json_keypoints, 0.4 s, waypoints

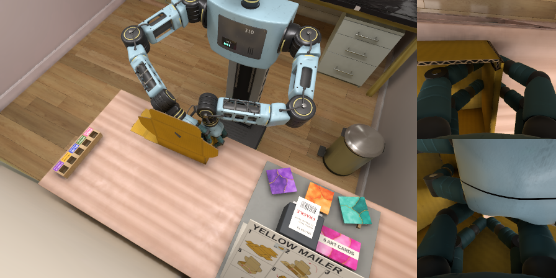R 523 55 96, 9 78 -62, 2 62 79, 0, tips 19 -4 131, 19 8 131, -19 6 131, -19 -6 131. L 459 67 32, -1 15 -99, -6 99 15, 7, tips 19 14 129, 19 -10 128, -19 -10 129, -19 13 129. Base. Camera 888 258 911, -42 -22 -88, -46 89 0
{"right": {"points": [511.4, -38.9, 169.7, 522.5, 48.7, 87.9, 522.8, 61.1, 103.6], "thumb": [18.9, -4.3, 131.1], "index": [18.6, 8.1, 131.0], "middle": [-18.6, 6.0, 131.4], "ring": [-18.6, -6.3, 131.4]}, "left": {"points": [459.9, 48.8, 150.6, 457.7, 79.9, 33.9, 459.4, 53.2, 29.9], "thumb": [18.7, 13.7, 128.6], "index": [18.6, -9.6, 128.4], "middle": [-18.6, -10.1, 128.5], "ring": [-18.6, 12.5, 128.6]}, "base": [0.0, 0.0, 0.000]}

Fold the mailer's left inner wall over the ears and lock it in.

{"right": {"points": [511.9, -25.5, 152.1, 523.5, 62.2, 70.4, 523.8, 74.6, 86.2], "thumb": [18.9, -1.1, 129.5], "index": [18.6, 3.7, 129.0], "middle": [-18.6, 0.2, 128.8], "ring": [-18.6, -0.5, 128.8]}, "left": {"points": [459.5, 48.7, 148.6, 457.4, 76.3, 31.4, 458.6, 56.5, 28.5], "thumb": [18.7, 12.7, 128.6], "index": [18.6, -4.7, 126.1], "middle": [-18.6, -5.0, 126.1], "ring": [-18.6, 6.4, 126.3]}, "base": [0.0, 0.1, 0.000]}
